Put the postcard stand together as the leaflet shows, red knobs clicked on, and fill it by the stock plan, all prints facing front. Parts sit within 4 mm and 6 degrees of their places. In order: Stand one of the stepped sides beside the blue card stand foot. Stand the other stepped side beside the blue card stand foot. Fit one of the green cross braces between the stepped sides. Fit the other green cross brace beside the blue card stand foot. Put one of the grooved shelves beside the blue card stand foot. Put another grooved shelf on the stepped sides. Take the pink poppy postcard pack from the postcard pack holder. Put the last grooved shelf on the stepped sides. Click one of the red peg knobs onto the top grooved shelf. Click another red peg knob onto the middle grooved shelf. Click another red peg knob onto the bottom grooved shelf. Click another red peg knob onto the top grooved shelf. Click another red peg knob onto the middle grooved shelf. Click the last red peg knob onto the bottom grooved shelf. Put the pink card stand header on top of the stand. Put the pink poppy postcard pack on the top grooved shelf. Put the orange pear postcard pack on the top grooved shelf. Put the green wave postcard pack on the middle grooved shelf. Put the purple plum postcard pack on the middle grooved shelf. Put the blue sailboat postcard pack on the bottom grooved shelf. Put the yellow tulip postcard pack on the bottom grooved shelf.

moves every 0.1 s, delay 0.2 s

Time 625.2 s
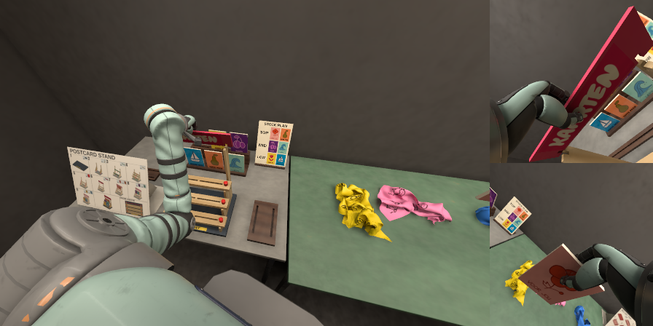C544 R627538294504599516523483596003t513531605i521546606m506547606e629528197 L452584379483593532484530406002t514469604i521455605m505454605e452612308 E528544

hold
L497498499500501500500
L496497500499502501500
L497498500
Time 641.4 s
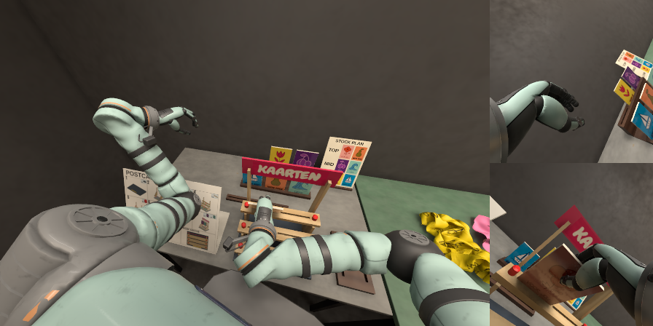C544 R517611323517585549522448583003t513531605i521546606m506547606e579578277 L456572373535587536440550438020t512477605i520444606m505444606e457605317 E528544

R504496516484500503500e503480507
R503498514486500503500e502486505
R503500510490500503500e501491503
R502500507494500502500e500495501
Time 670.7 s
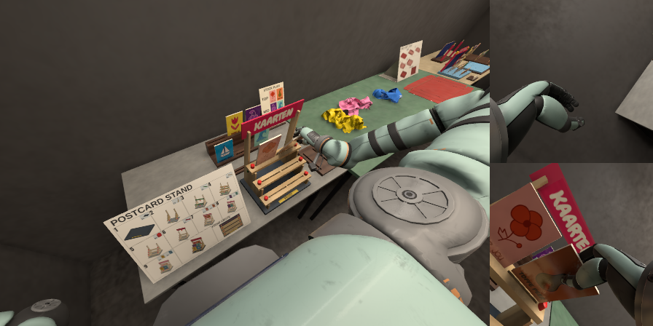C550 R555607377490579561452443566004t513532605i520548606m506548605e610527311 L358571271488587549521550416020t512477605i520444606m505444606e405603242 E470550

hold
hold
hold
hold
R498501500501500501500
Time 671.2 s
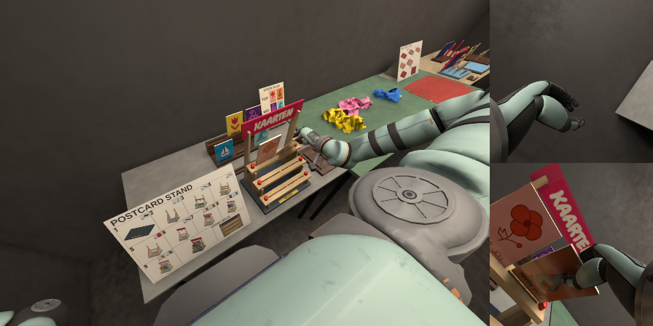C550 R555607377490579561452443566004t513532605i520548606m506548605e610527311 L358571271488587549521550416020t512477605i520444606m505444606e405603242 E470550

R497504501
R498505500501500501500
R500503499
R501501498
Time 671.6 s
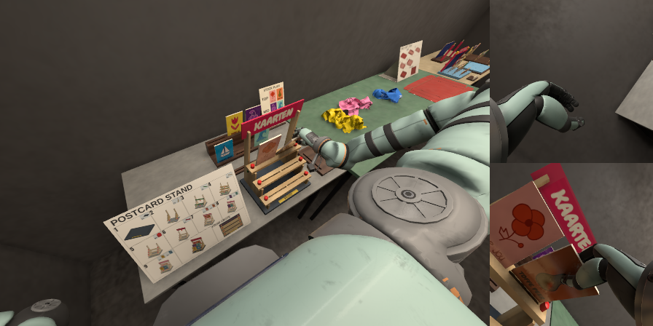C550 R554609377489578562452441566004t513532605i520548606m506548605e608529314 L358571271488587549521550416020t512477605i520444606m505444606e405603242 E470550

R502500496
R502499495
R501499497499500499500
R497497505493500495500
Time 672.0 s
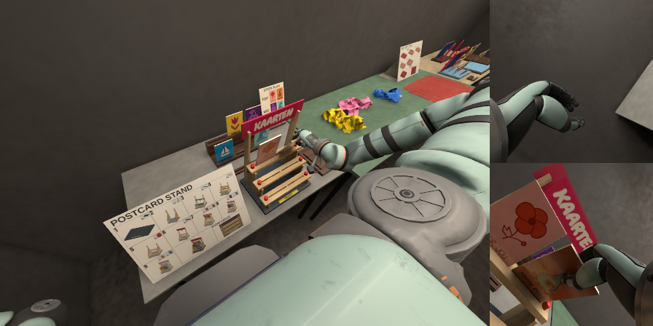C550 R555610376489578562452441566004t513532605i520548606m506548605e608529314 L358571271488587549521550416020t512477605i520444606m505444606e405603242 E470550

R492493512488500492500
R490492515485500491500
R489494515485500490500
R488496514487500491500
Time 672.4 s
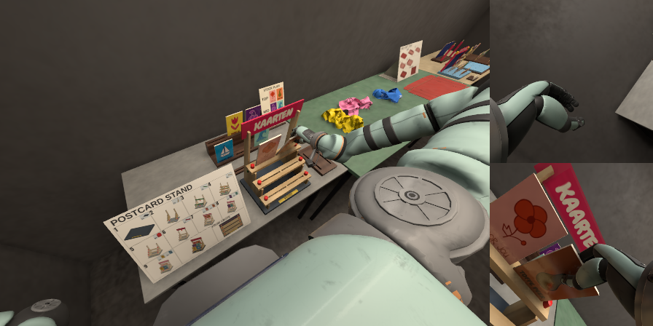C550 R553609381498588548447458574003t513532605i520548606m506548605e608527313 L358571271488587549521550416020t512477605i520444606m505444606e405603242 E470550

R490498512489500492500
R493500509491500494500
R495501506494500496500
R498500502497500498500
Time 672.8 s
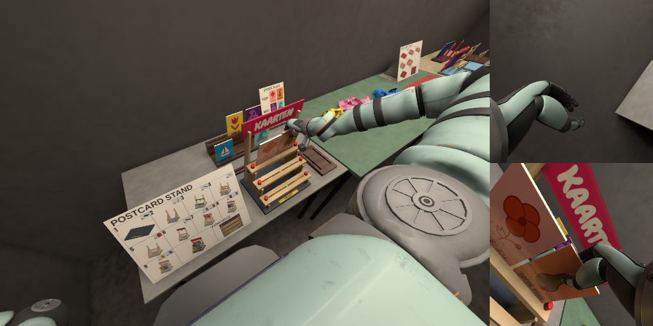C550 R549609386508594532443478579004t513532605i520548606m506548605e604526318 L358571271488587549521550416020t512477605i520444606m505444606e405603242 E470550

hold
hold
hold
hold
